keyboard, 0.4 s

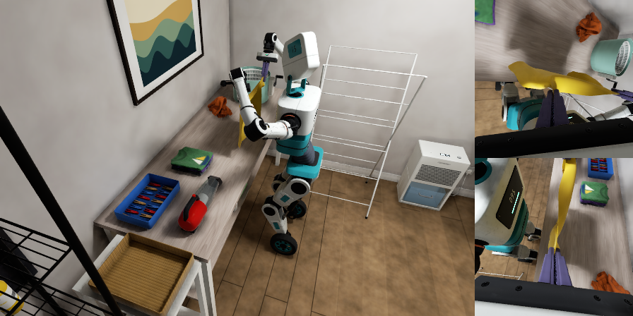R 165 745 1745, -17 88 -45, -94 0 35, 2. L 46 744 1432, 20 83 52, -5 -53 85, 3. Base. Camera 1111, 0 62 78, 100 0 0

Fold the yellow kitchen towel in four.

R> d12 f10 s1 i7 l3 x2 L> d11 f10 k2 e1 j2 x2
